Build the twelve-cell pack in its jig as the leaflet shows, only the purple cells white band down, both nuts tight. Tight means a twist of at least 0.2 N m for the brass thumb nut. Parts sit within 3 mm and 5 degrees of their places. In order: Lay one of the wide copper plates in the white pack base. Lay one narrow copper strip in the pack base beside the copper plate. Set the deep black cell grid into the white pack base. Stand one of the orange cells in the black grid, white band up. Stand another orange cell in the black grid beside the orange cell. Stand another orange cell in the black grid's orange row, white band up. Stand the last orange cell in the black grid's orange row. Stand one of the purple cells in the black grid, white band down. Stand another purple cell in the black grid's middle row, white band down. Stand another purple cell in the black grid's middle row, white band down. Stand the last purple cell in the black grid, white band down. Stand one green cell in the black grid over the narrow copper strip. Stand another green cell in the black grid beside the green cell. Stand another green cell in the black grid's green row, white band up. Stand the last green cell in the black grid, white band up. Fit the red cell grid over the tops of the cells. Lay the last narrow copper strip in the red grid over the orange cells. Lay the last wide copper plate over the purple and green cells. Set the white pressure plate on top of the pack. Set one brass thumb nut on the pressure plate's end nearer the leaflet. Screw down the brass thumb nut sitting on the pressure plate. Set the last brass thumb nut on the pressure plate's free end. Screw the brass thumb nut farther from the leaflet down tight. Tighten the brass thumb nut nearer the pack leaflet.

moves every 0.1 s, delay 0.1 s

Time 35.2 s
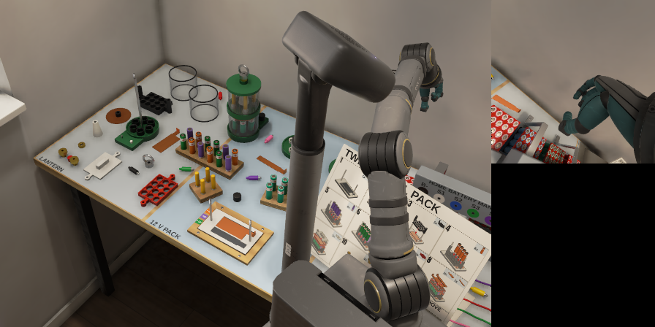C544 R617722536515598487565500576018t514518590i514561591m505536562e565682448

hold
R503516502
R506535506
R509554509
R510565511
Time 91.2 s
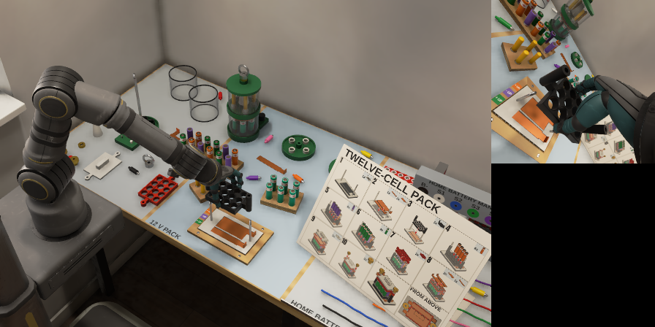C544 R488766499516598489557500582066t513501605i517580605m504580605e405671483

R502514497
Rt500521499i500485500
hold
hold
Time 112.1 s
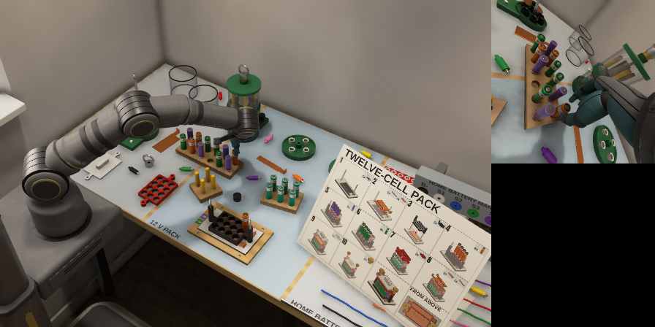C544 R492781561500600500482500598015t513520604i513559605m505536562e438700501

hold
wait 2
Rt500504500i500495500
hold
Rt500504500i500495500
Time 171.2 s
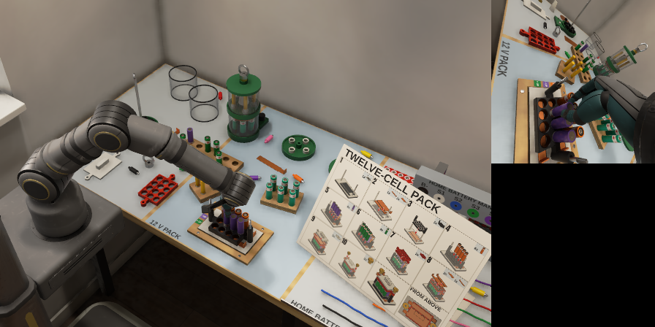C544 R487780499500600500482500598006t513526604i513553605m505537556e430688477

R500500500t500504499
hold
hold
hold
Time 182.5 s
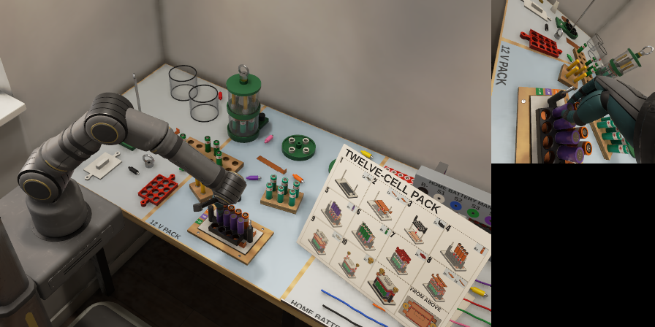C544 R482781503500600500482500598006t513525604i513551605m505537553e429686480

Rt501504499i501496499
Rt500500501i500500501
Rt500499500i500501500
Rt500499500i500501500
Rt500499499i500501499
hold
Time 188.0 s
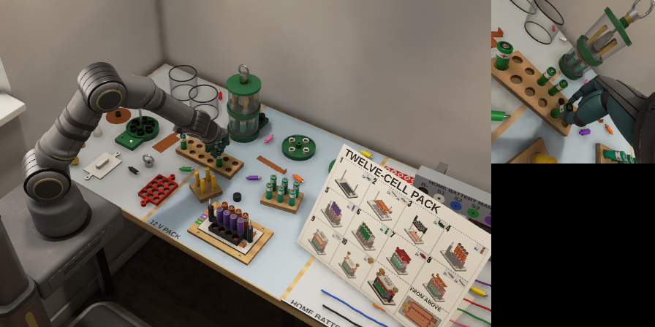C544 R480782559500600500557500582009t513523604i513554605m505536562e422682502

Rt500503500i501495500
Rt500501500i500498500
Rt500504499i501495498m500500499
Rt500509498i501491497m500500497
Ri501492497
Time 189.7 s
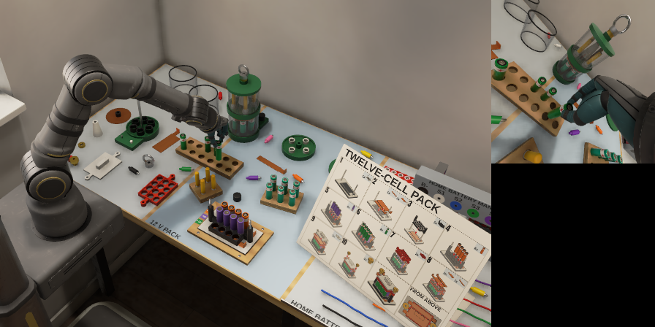C544 R480769559500600500557500582006t513525604i513551606m506537554e413676502

R506468468500522500500
R507481464500524500500
R508491462500525500500
R508496461500526500500
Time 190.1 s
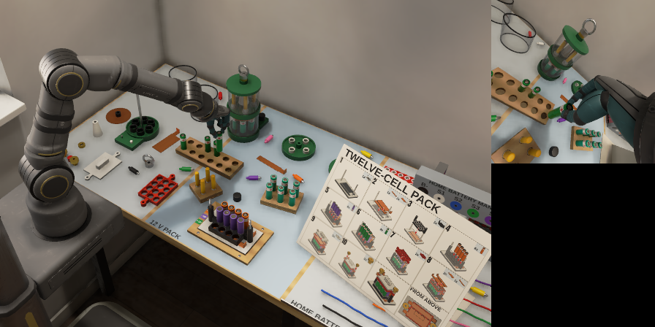C544 R482756549500600500575500567006t513525604i513551606m506538553e402671499

R508498460500526500500
R508499460500526500500
R508499460500525500500
R508500460500525500500
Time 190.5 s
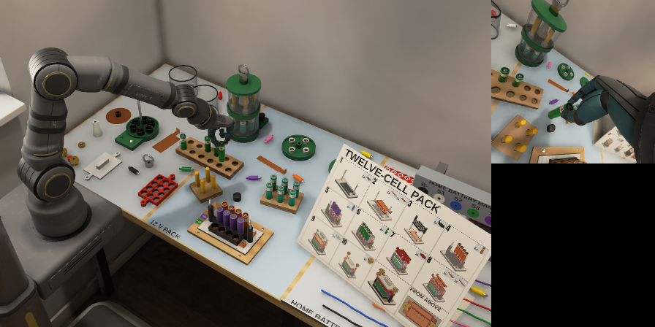C544 R484755536500600500590500543006t513525604i513551606m506538553e398670497

R508500460500526500500
R508500461500526500500
R508500461500526500500
R508500461500526500500
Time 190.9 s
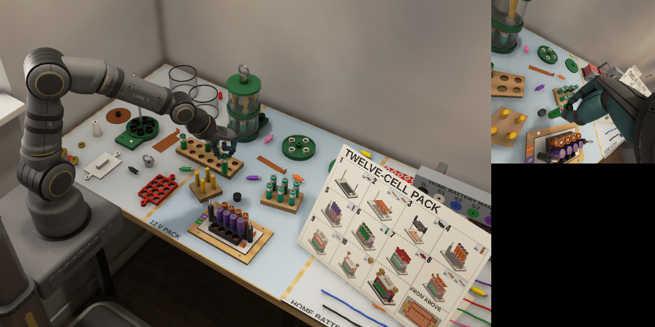C544 R486755525500600500598500521006t513525604i513551606m506538553e396669497

R508500460499526500500
R507500460499526500500
R508499460499526500500
R508499460500525500500
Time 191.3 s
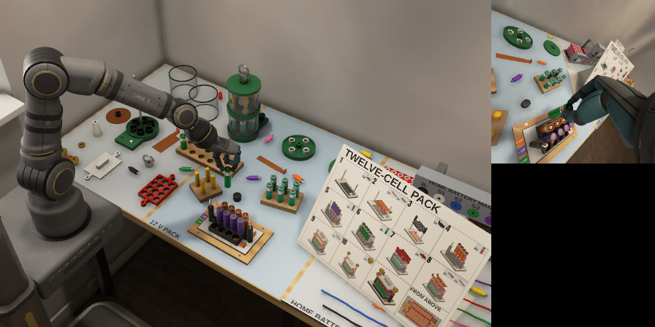C544 R488755513500600500600500493006t513525604i513551606m506538553e396669497

R508499460500525500500
R508500460500525500500
R508504460500525500500
R508509461500524500500
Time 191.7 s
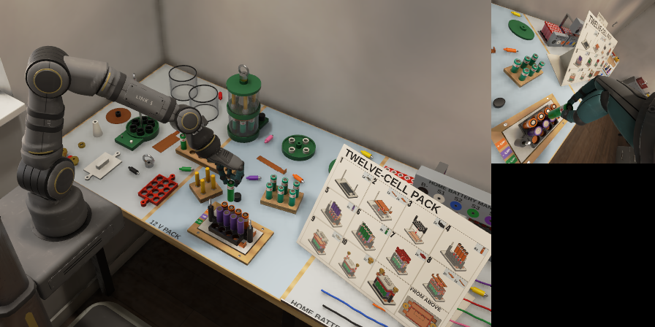C544 R491755500500600500594500466006t513525604i513551606m506538553e397670500

R506518468499520500500
R504523477499514500500
R502520487
R501513494
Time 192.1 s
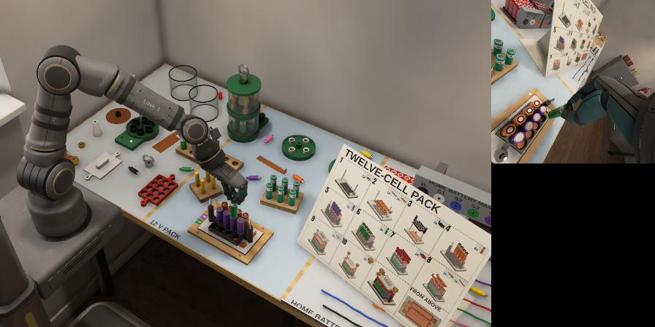C544 R493759489500600500584500445006t513525604i513551606m506538553e402673505

hold
hold
hold
hold
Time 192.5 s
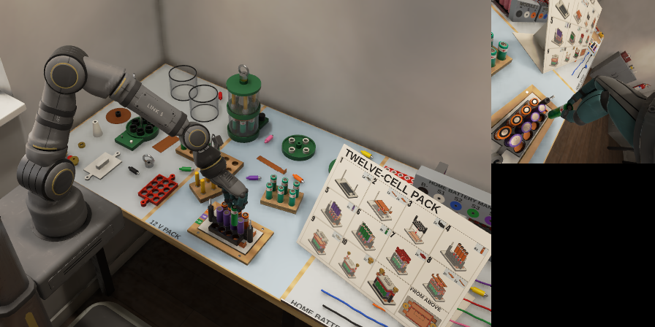C544 R493763488500600500582500443006t513525604i513551606m506538553e404674507

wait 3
R501512501
R502526501
R502538501
R502542501
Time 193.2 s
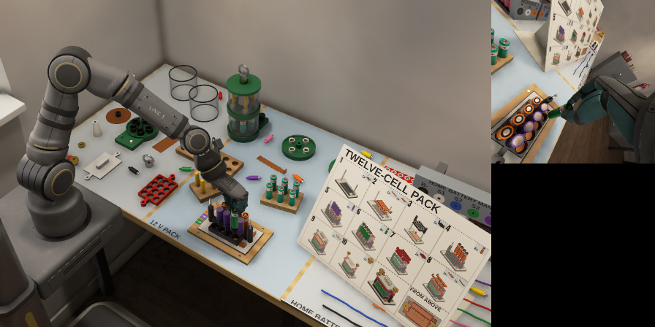C544 R493769488500600500582500443006t513525604i513551606m506538553e407676510

R501538501
R501532501
R501521500
hold
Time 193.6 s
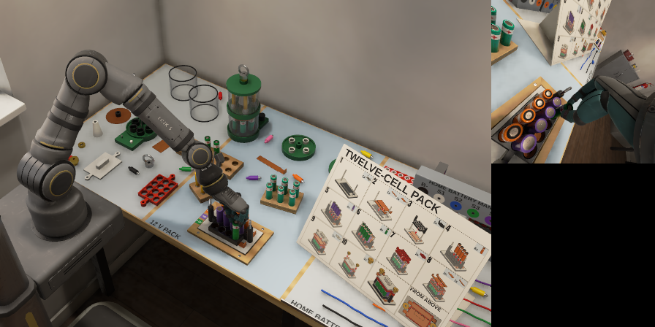C544 R493779488500600499582500443006t513525604i513551606m506538553e412680514

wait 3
Rt501507498i501493498
Rt500502499i500498499
Rt500499500i500501500
Rt500499500i500501500
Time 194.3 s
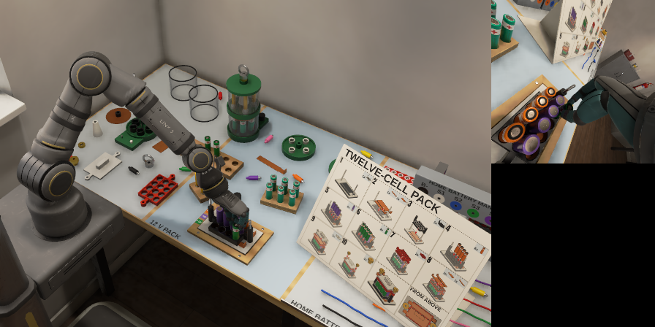C544 R494781488500600500582500443008t513524604i513552606m506538553e413682515

Rt500498500i500502500
Rt500498500i500502500
Rt500498500i500502500
Rt500499500i500503500m500500502
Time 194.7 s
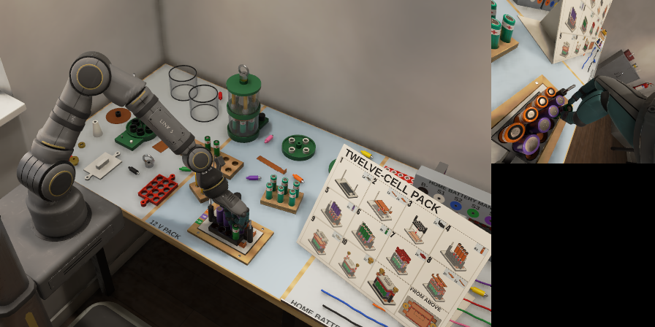C544 R494781488500600500582500443011t513522604i513555606m506538553e413682515

Rt500501500i500502500m500498503
Rt500501500m500499507
Rm500499506
Rm500500502
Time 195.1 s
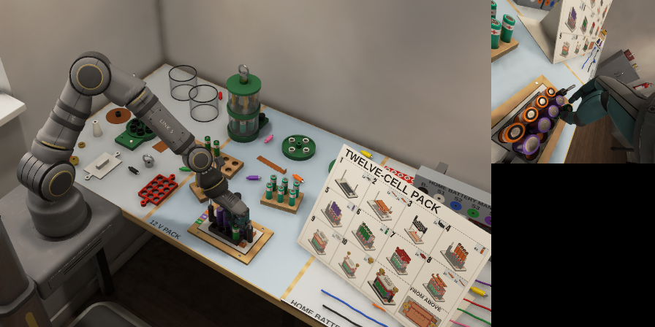C544 R494781488500600500582500443011t513523604i513556606m506536557e413682515

Rm500500502
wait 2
R500484501t500497500i500503500m500500502
R499469505500498500500
R496463519500493500500
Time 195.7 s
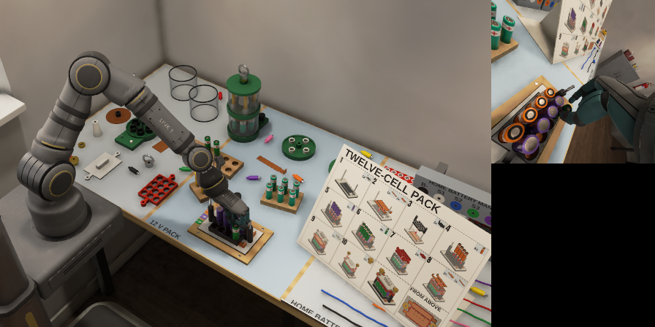C544 R494779488500600500582500443012t513522604i513558606m506536561e413682515

R493469534500487500500m499501501
R491481546500481500500
R491491551500478500500
R491496551500476500500
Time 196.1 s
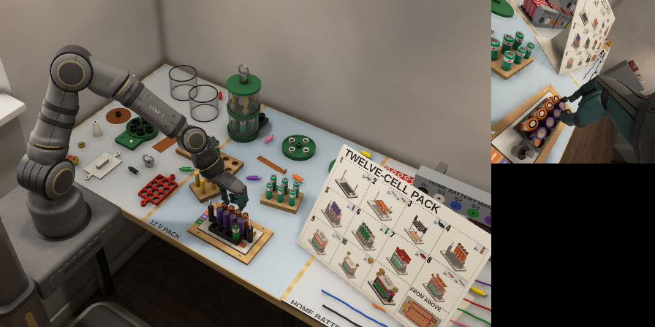C544 R491769500500600500591500458015t512520604i513560606m505537562e404675511

R491499551500475500500
R491500551500475500500
R491500551501475500500
R491500551501476500500
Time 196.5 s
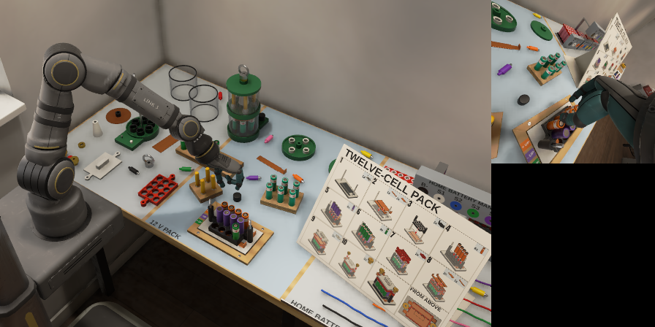C544 R488769516500600499599500484015t512520604i513560606m505537562e401674510

R491500550501475500500
R490499551500475500500
R490499550500475500500
R490499551500476500500
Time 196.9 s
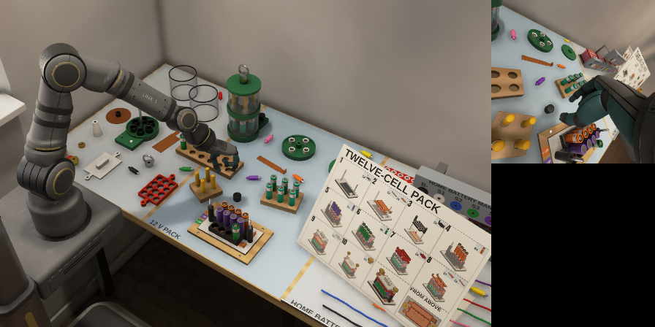C544 R486769530500600499600500508015t512520604i513560606m505537562e401673508

R491500550501476500500
R491500551501475500500
R491500551501475500500
R491499551501475500500
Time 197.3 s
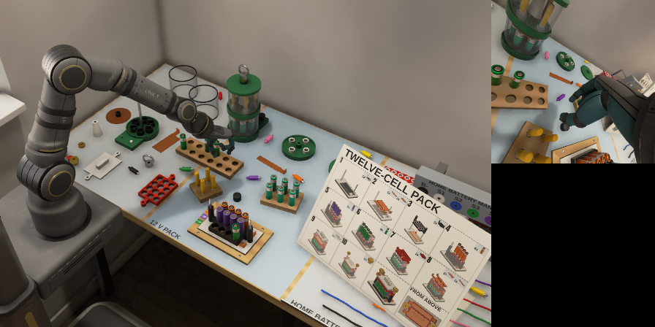C544 R483769546501600500594500534015t512520604i513560606m505537562e403674507

R491500551500476500500
R490502551500477500500
R490505550500480500500
R492514539501486501500
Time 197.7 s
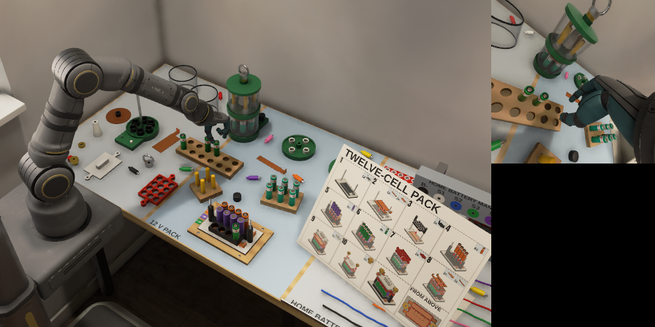C544 R480769562501600499582500557015t512520604i513560606m505537562e409676506

R495521525501492501500
R498520512
hold
hold
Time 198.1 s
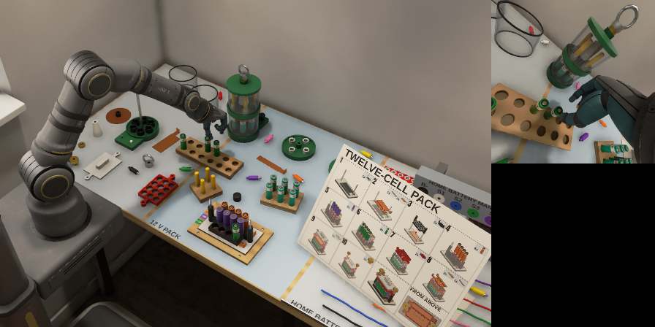C544 R478775570500600500576500564015t512520604i513560606m505537562e414679509

hold
hold
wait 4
R500508500
R500515500
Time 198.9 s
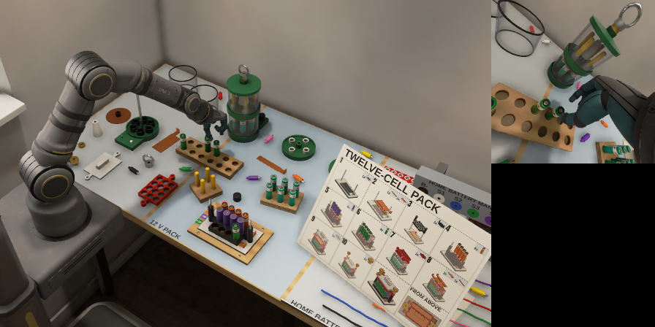C544 R478776571500600500576500565015t512520604i513560606m505537562e414680510

R500520500
R500519500
R500513500
hold
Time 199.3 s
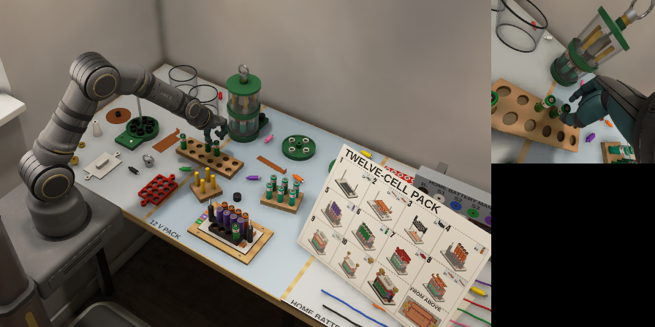C544 R478782571500600500576500565015t512520604i513560606m505537562e416682513

hold
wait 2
Rt500505500i500494499
hold
Ri500494500
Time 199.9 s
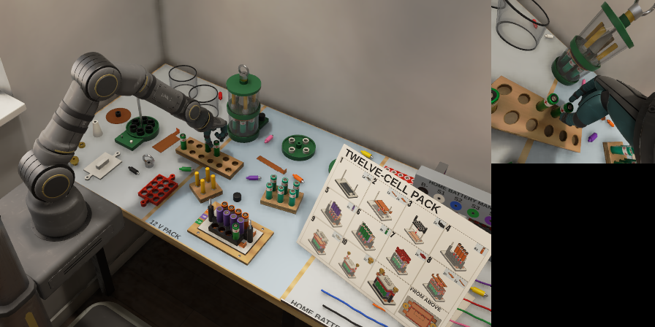C544 R478782571500600500576500565012t513522604i513557605m505537562e416683513

Rt500504500i500496500
Rt500503500i500496500
Rt500499500i500498500
Rt500503499i500495499m500500499
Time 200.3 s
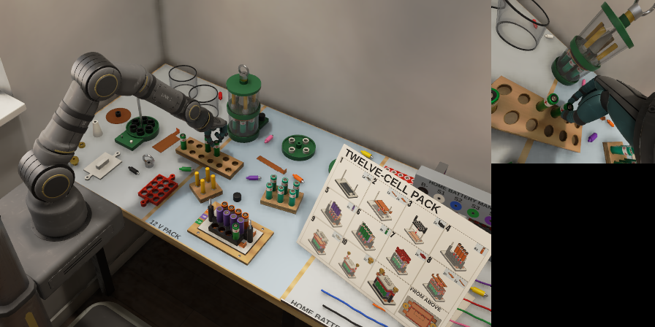C544 R478782571500600500576500565007t513525605i513553606m505537562e416683513

Rt501508498i501492498m500500497
Rt501510497i501491497
Rt501511497i502491497m500500497
Rm500500497
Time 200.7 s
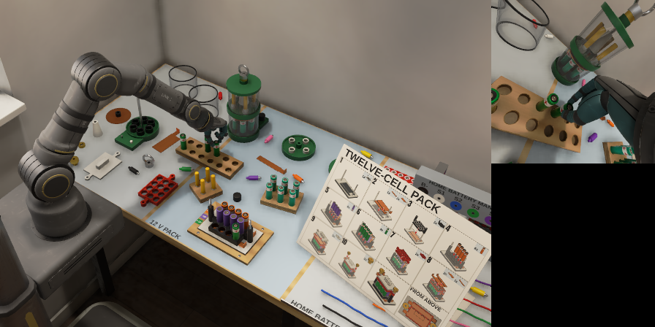C544 R478782571500600500576500565006t513525604i513552605m505537560e416683513

hold
Ri501491497m500500497
hold
R501497500
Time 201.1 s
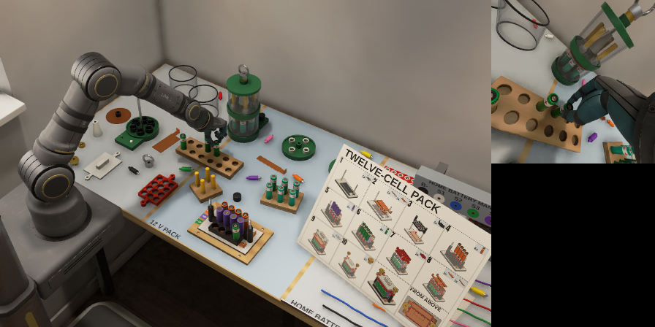C544 R478782571500600500576500565006t513526604i514552605m505537557e416683513

R501483500m500500498
R501466500
R500448499500499500500
R500438496500498500500m500501498
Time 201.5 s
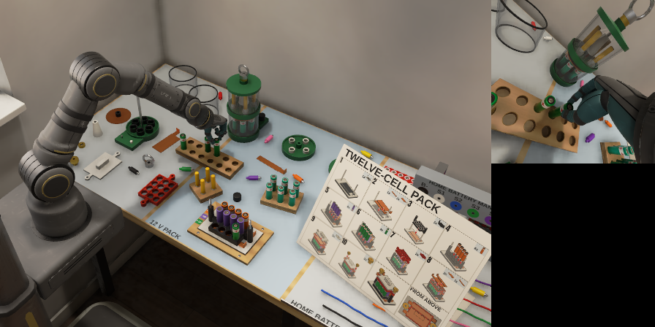C544 R478777571500600500576500565006t513526604i513552605m505537555e414680510

R502439483500493500500
R504448468499487500500
R507465452499482500500
R508480443500478500500
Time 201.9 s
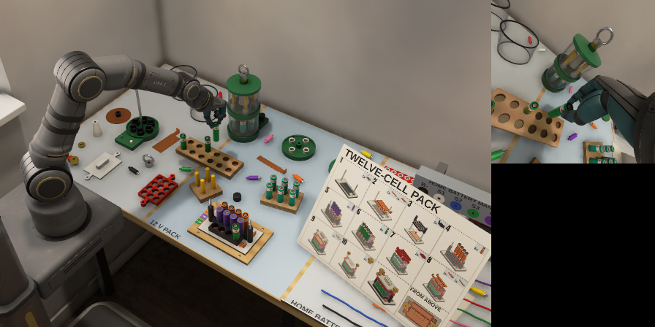C544 R479759565500600500571500570006t513526604i513552605m505538553e410674497

R509491439500476500500
R509496437501475500500
R509498437501474500500
R509499436501474500500
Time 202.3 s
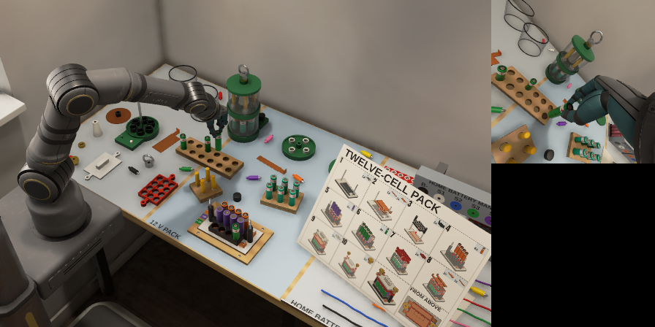C544 R481755546500600500551500586006t513526604i513552605m505538553e411674483

R509499436500475500500
R509499435500475500500
R509500435500475500500
R509500435500475500500
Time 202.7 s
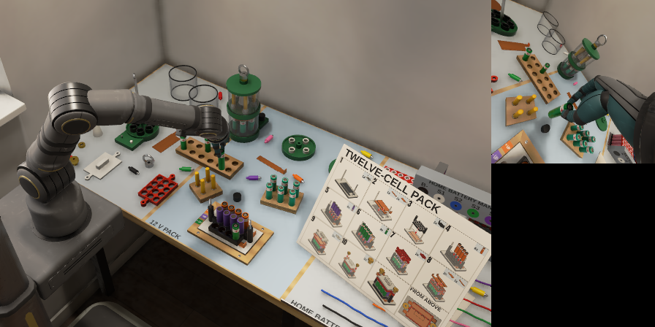C544 R483755529501600500529500596006t513526604i513552605m505538553e413676474

R509500436499475500500
R509501437499476500500
R508504438499477500500
R508509443500479501500
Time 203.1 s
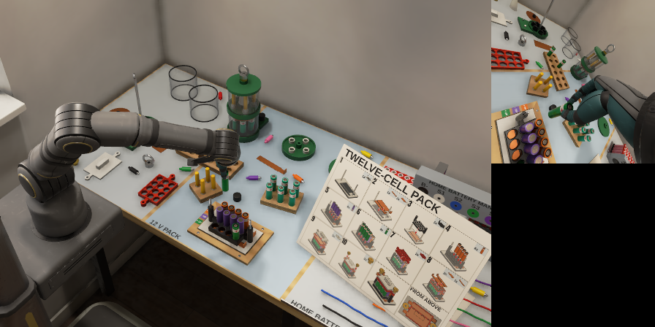C544 R487755506501600500499500600006t513526604i513552605m505538553e418683463

R506517456500485501500
R504523472499490501500
R502520486
R501513495499498500500
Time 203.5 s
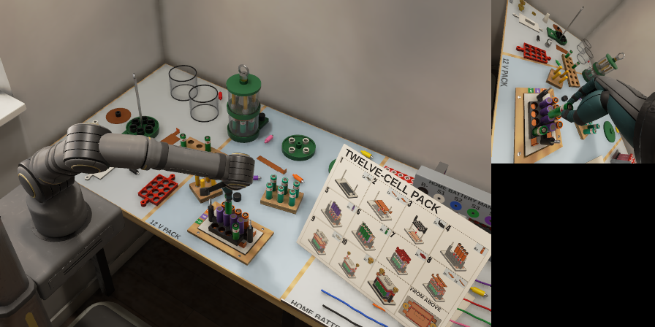C544 R488760492500600500482500598006t513526604i513552605m505538553e423689458

R500505499
hold
hold
hold
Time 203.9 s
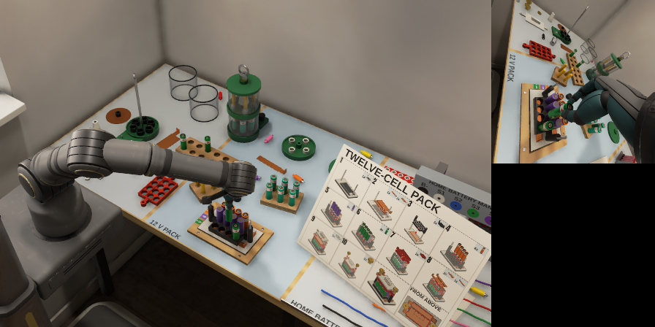C544 R488763491500600500482500598006t513526604i513552605m505538553e423690458

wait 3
R500512501
R500525501
R500537501
R500541501
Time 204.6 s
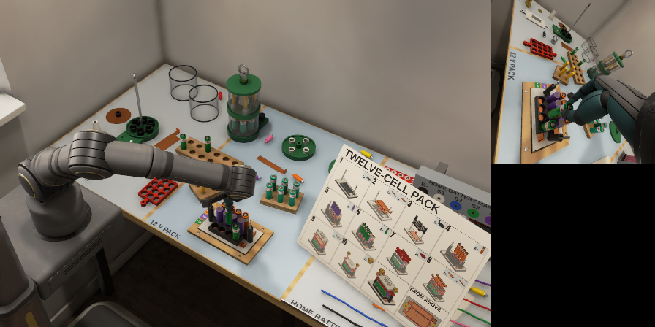C544 R488767491500600500482500598006t513526604i513552605m505538553e424690458

R499537501
R499531501
R500520501
hold
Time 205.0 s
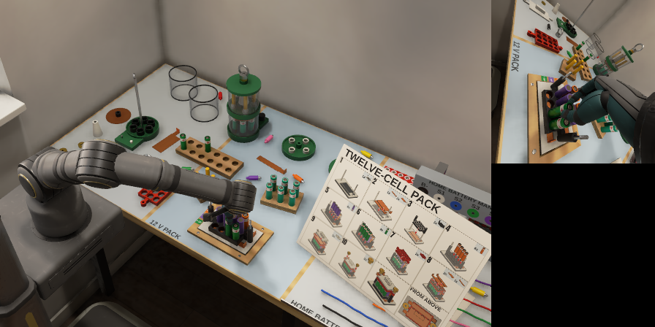C544 R488779491500600500482500598006t513526604i513552605m505538553e428696456

hold
R500500500
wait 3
Rt501507498i501493498
Rt500502499i500498499
Rt500499500i500501500
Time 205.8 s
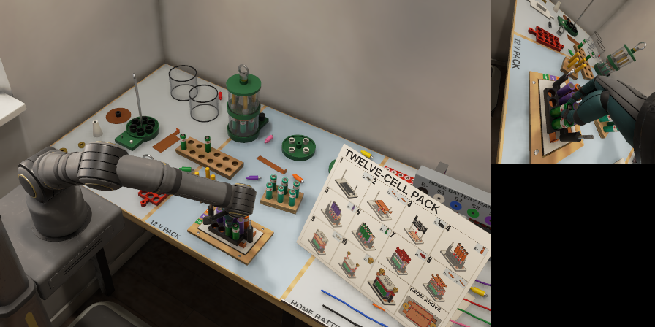C544 R488780491500600500482500598007t513525604i513552605m505538553e428696456

R500500501t500499500i500501500
Rt500498500i500502500
hold
hold
Ri500501500m500500501
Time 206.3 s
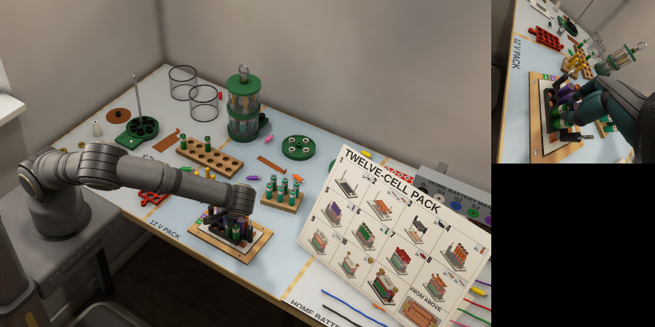C544 R488780491500600500482500598010t513523604i513554605m505538553e428696456

Ri500501500m500498503
Rm500497505
Rm500500504
Rm500501504
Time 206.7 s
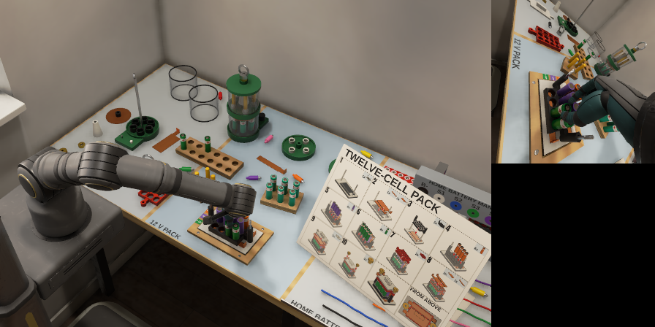C544 R488780491500600500482500598010t513523604i513555605m505536557e428696456

Rm500501503
R500499501t500498500i500502500m500500502
R500487502t500497500i499504500m500500502
R499470504m500500502
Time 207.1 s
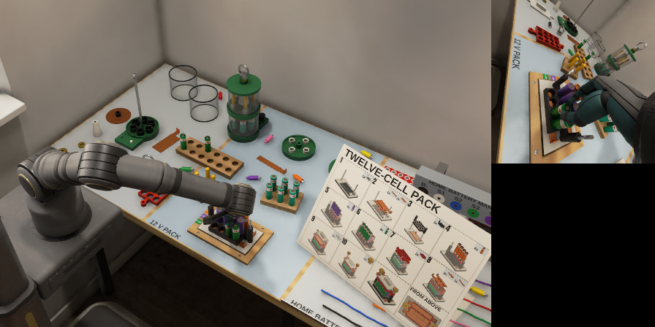C544 R488779492500600500482500598012t513522604i513557605m505536560e428696456

R496464520500502500500t500498500
R492470541500503500500m500500502
R488482561500505500500
R486492571500506500500
